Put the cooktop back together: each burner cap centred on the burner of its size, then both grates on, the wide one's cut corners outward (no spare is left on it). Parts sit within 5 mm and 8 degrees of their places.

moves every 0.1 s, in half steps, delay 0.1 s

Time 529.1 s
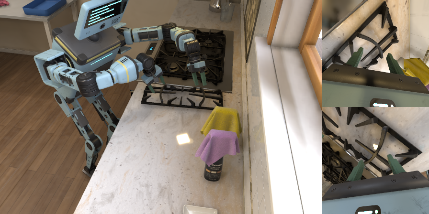C538 R498730584533591525428541444068e416688528 L559729586527586458548450428068e515689680

L503504495
hold
R500500500 L500500500
hold
hold
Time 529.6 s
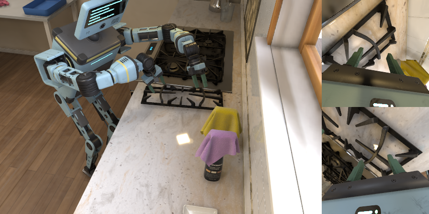C538 R498730584533591525428541444068e416688528 L559730584530585457550447431068e515690678

R503502500
hold
R503502500
hold
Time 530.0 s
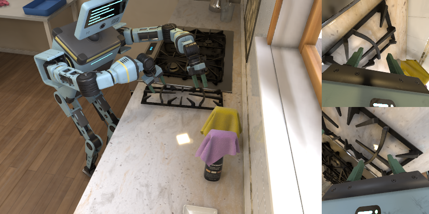C538 R498730584533591525428541444068e416688528 L559730584530585457549447431068e515690678

hold
R504514502500498500500 L505516493500498500500
R508528506 L512532487
R514544509 L518550478501498501500
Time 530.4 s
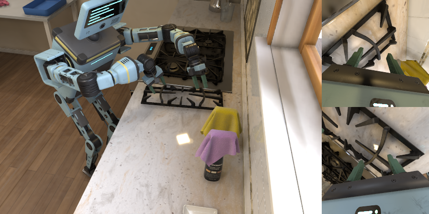C538 R499733585532591525428541444068e417689529 L560732583531585457550447431068e515690678

R518550511 L521554476
R515544511 L517550477
R511530509 L514538482
R507520507 L508524488
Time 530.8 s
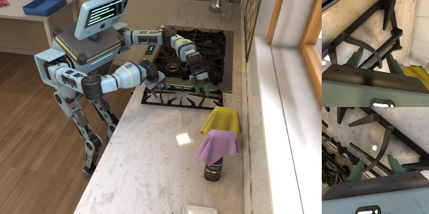C538 R502742587532591525428541444068e420694531 L564743578530586458551448431068e514696671

R504514504 L503516492
R501508501
L501504499
hold
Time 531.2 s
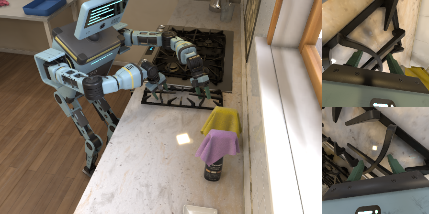C538 R503744588532591525428541444068e421696532 L565745577530586458551448431068e514698669

R501500499
R501500499500500500460 L501504499500500500460
R501500499500500500460 L501502499500500500460
R500500500500500500460 L501502499500500500460
R500500500500500500465 L500500500499500499467
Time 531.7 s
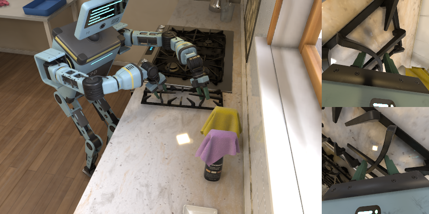C538 R503744588532591525428541444043e421696532 L565746577530586458551449431041e514698668

hold
L501500501500500500500
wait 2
R500494500 L501494501
R500488500 L500488500e499484499
R500480500 L500478500e499482496
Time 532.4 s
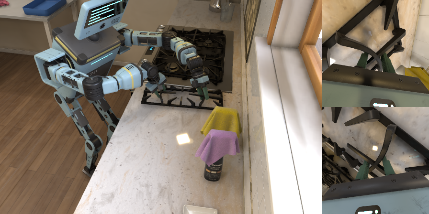C538 R503744588532591525428541444037e421696532 L565746576531585458551448432036e514698668

R500466500 L500466500
R498444504e500464506 L496440501
R494420508497500497500 L493422504500502497500
R493410525497504497500 L488406511500508497500
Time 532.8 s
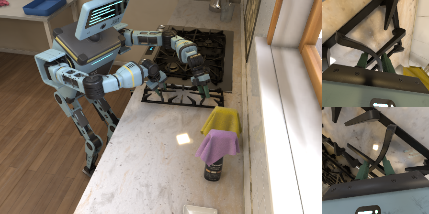C538 R504739588532591526427541445037e421693532 L565741576530586458551449431036e514695668

R493418544497510497500 L485414519501512499500
R494448551499512499500 L485446522501516499500
R495478545499510499500 L486478520500512500500
R496494525 L490494509500508500500e502494511
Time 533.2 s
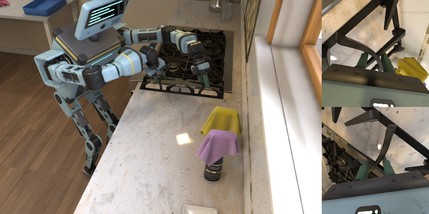C538 R502725595534591522424541450037e422683537 L563726579527585455546448428036e514690671

L493494504e500490506
hold
hold
hold
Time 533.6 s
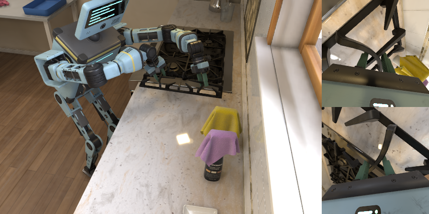C538 R502725598535591521422541453037e423682538 L562726580526585454543448427036e514689673

B499502501
L496492501 B498504501
R497492503499498499500 B497508501
B496511502
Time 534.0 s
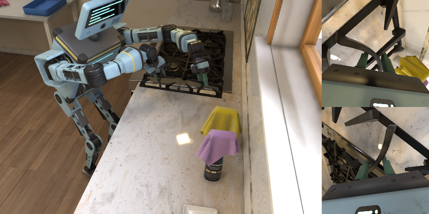C538 R502725599535591521422541452037e423682539 L563726581526585455543448427036e514689674

B495514503
B493517504
B492520504
B491523505
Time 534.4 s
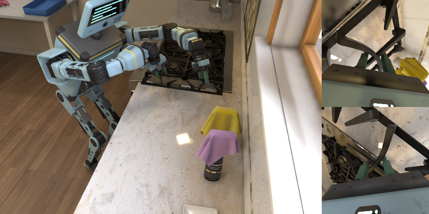C538 R505725606535591521422541452037e426682546 L565726588526585455544448427036e516689681

B490526505
B490528506
B489530506
B488532506
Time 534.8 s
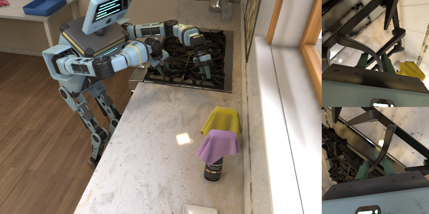C538 R508725620534591522423541451037e431682558 L569726603527585455545448428036e518689695

B487534506
B486536507
B486537508
B485537508
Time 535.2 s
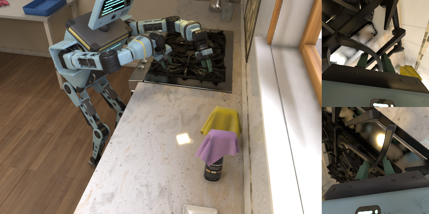C538 R513725637534591523424541449037e437682574 L574726621528585456546448428036e522689713

B485538508
B485539508
B485540508
B485540508
